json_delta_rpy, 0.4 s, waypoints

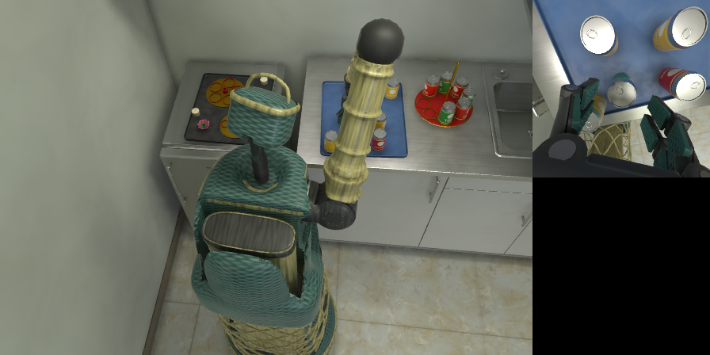R 537 -229 135, 1 0 -100, -43 -90 0, 72. Base. Camera -691 -262 1602, 52 18 -83, 21 -98 -8

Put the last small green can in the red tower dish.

{"arm": {"position": {"x": 0.7, "y": -1.4, "z": -46.2}}}
